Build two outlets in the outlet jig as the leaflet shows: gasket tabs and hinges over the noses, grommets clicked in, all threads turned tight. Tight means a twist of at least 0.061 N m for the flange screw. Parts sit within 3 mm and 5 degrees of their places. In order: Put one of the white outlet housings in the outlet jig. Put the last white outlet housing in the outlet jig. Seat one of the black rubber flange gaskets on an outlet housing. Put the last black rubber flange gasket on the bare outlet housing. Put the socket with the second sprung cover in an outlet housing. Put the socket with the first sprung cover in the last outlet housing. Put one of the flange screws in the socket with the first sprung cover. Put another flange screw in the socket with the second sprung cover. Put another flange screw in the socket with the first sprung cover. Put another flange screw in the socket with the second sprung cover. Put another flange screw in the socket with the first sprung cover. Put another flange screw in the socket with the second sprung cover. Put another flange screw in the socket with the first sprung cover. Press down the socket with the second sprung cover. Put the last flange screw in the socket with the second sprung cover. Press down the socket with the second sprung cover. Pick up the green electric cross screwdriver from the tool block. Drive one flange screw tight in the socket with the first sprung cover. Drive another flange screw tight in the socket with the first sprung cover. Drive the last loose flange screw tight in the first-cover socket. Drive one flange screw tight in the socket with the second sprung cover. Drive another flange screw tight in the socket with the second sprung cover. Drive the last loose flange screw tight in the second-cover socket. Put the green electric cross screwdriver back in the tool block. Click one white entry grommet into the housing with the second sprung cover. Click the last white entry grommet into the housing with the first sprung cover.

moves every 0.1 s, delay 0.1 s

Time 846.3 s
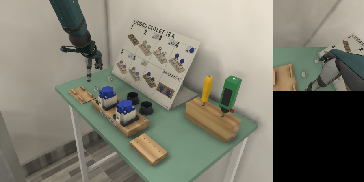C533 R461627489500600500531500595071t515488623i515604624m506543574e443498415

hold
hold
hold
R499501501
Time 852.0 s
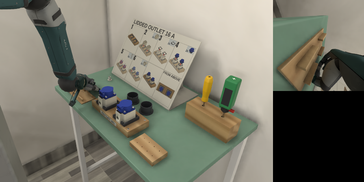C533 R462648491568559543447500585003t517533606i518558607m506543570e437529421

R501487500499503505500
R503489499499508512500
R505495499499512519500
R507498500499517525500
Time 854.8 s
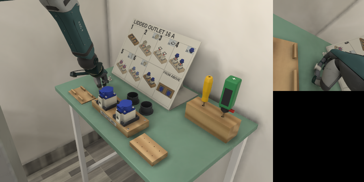C533 R470650489517599498514500599002t517533606i518557607m506543570e445521419

hold
hold
hold
Rt500499500i500501500
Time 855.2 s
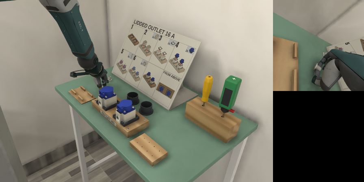C533 R470650489517598497513500599002t517533606i518557607m506543570e445521419

Rt500496501i500503500
Rt499494502i499506500
Rt499492500i498512500m500500502
hold
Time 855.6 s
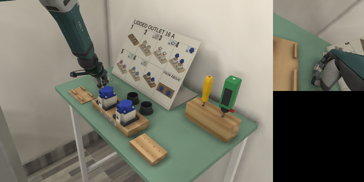C533 R470650489517598497513500599007t517529606i518560607m506543570e445521419

Rm500500502
Rm500500502
Rm500500502
Rt500500501
hold
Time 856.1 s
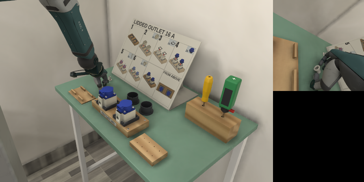C533 R470650489517598497513500599018t516524607i517570607m506543574e445521419

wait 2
R499500500
R497499500
R495498500
R492497501500500501500
R491497501
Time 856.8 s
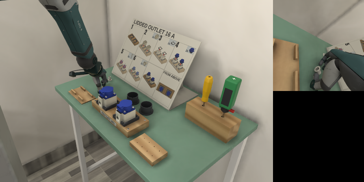C533 R468649489517599498513500599018t516524607i517570607m506543574e445520420

R494498501500499500500
hold
hold
hold
R502499500501505504500
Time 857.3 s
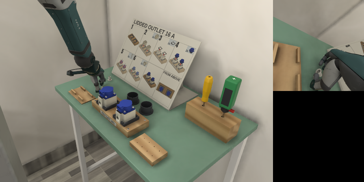C533 R466649489516599498512500599018t516524607i517570607m506543574e443519420

R503499500502510507500
R503499500502511507500
R502499500501509506500
R501499500
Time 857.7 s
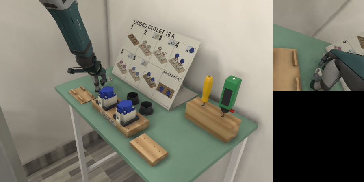C533 R467648489508600498523500597018t516524607i517570607m506543574e444519420

R500500500500502501500
hold
R500500500500500500500
Rt501505500i501495500
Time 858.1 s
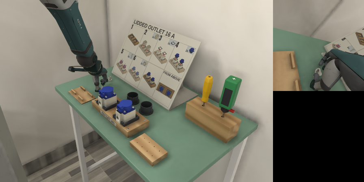C533 R467648489505600498528500596018t516524607i517570607m506543574e445519420

hold
hold
Ri500495500
Rt500501500
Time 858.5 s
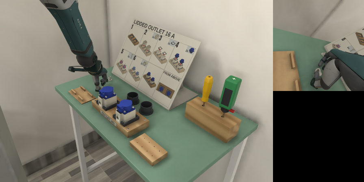C533 R467648489505600498528500596011t517528607i518566607m506543574e445519420

Rt500502499i500496500
Rt500503500
Rt500503500
Rt500500499i500499500m500500499
Rt500502500m500500501
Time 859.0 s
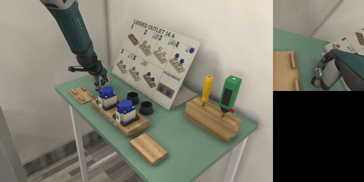C533 R467648489505600498528500596006t517532607i518562608m506543574e445519420

Rt500500499i500499500m500501500
Rm500500499
Rm500501500
Rt500501500i500499499m500500499
Rm500500498
hold
Rt500500501i500500501m500500502
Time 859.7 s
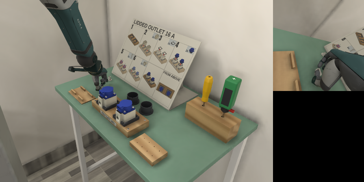C533 R467648489505600498528500596004t517533606i518560607m506543572e445519420

Rm500500502
Rm500500502
Rm500500501
hold
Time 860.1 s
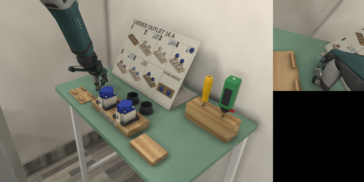C533 R467648489505600498528500596004t517533607i518561608m506543573e445519420

hold
Rt500491500i499509500
hold
hold
hold
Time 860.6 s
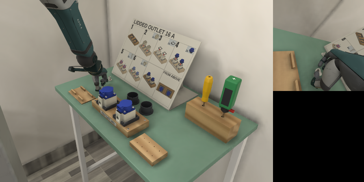C533 R467648489505600498528500596014t517526607i517567608m506543574e445519420

hold
hold
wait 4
R501500499500497498500
R501500499499495496500
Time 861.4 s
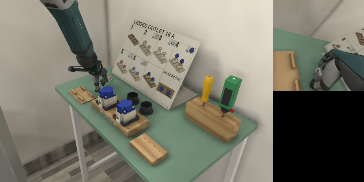C533 R467648489505600498527500596018t517524607i517570608m506543574e445519420

R501500500
hold
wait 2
Rt500505500i500494500
hold
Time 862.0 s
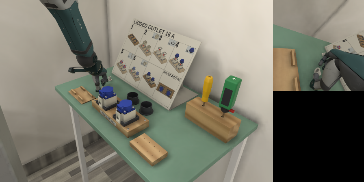C533 R467648489508600498523500597018t517524607i517570608m506543574e445519420

hold
Ri501495500
Rt500501500
Rt500502500
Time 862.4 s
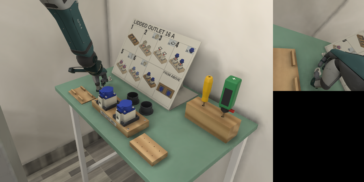C533 R467648489508600498523500597010t517529607i518564608m506543574e445519420

Rt500503500
Rt500500499i500498499
Rm500500498
hold
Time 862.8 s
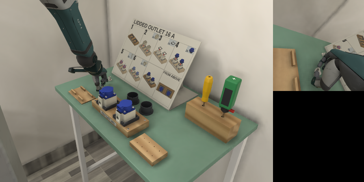C533 R467648489508600498523500597008t517530607i518562609m506543574e445519420

Rt500502500i500497499m500500497
hold
hold
hold
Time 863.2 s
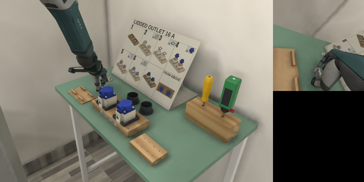C533 R467648489508600498523500597008t517529607i518561608m506543571e445519420

Rt500501499i500498499
Ri500499500
Rt500499500i500501500
Rt500496501i500503500
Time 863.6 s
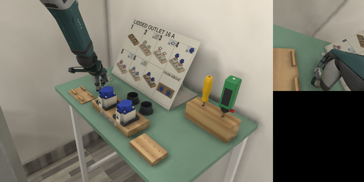C533 R467648489508600498523500597008t517530607i518561609m506543571e445519420

Rt499494501i499506500
Rt500495499i499509499m500500502
Ri499506499
Rt500499499m500500503
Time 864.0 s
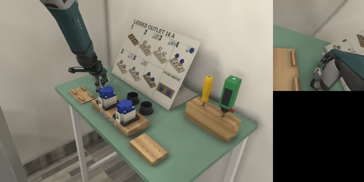C533 R467648489508600498523500597016t517524608i517567608m506543571e445519420

hold
hold
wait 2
R501500500499497498500
R501501500499495496500
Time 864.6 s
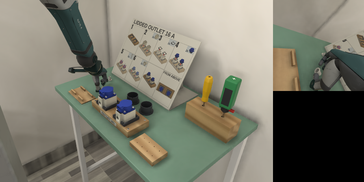C533 R467648489509600498523500597018t517523607i517570608m506543574e445519420

R501501499
hold
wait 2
Rt501505500i501495500
hold
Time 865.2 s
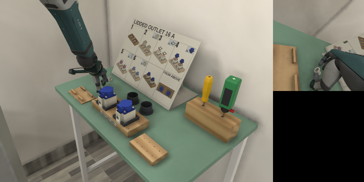C533 R468648489512599498519500598018t517523607i517570608m506543574e445519420

Ri501495500
Ri500495500
Rt500502500i500496500
Ri500497500
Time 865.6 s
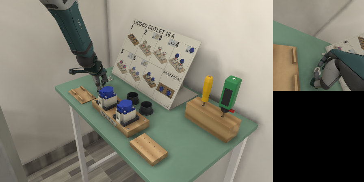C533 R468648489512599498519500598010t518528607i518564608m506543574e445519420

Rt500503500
Rt499499499
Rm500500498
Rt500500499i500497499
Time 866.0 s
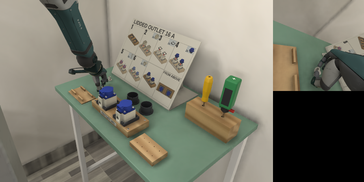C533 R468648489512599498519500598008t518530607i518562608m506543574e445519420

Rm500500497
hold
hold
Ri500499500
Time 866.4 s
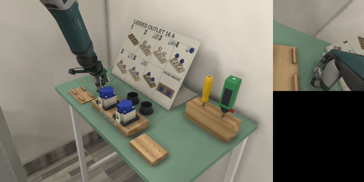C533 R468648489512599498519500598008t517529606i518561608m506543571e445519420

Rt500500499i500499500m500500501
Rt500497500i500502500
Rt499495501i499504499
Rt499493501i499509499m500500501
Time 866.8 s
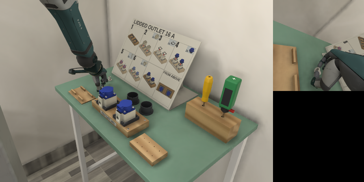C533 R468648489512599498519500598009t517528606i518561608m506543571e445519420

Rt499497500i499508500m500500502
hold
hold
hold
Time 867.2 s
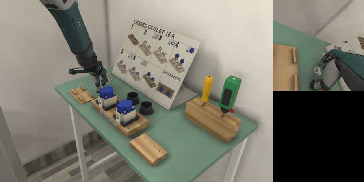C533 R468648489512599498519500598018t516523606i517570608m506543573e445519420

hold
Rm500500501
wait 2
R499499500499494496500
R497499500499490493500
R498499500499493495500
hold
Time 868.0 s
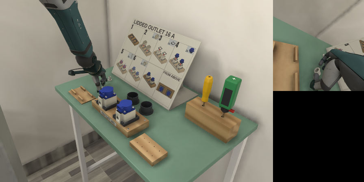C533 R467648489517598498511500599018t516523606i517570608m506543574e444519420

hold
hold
Rt501505500i501495500
hold
Ri501495500
